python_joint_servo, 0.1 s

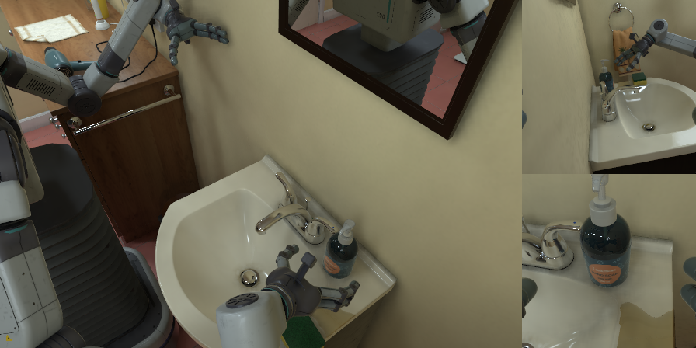R joints -9 36 53 97 -97 73 -140, 478 -618 117, 83 21 -52, 24 -97 0, 114, tips 0 -66 145, 12 65 147, -12 65 147. L joints 42 7 -8 106 95 -86 37, 568 -1 280, -7 -99 -7, -97 8 -21, 126, tips 0 75 145, 12 -74 147, -12 -74 147. Torso joints 239. Camera 192 -834 735, 39 57 -72, 82 -57 0
right.servo_j([-0.159, 0.627, 0.924, 1.689, -1.702, 1.267, -2.449])
right.gripper.move(0.114)
right.move_thumb(0.000, -0.066, 0.145)
right.move_index(0.012, 0.065, 0.147)
right.move_middle(-0.012, 0.065, 0.147)
left.servo_j([0.733, 0.126, -0.145, 1.856, 1.660, -1.495, 0.650])
left.gripper.move(0.126)
left.move_thumb(0.000, 0.075, 0.145)
left.move_index(0.012, -0.074, 0.147)
left.move_middle(-0.012, -0.074, 0.147)
torso.move(0.239)

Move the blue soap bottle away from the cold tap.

right.servo_j([-0.127, 0.619, 0.909, 1.672, -1.691, 1.272, -2.480])
right.move_index(0.012, 0.065, 0.146)
left.servo_j([0.735, 0.126, -0.145, 1.857, 1.661, -1.496, 0.652])
left.move_middle(-0.012, -0.078, 0.144)
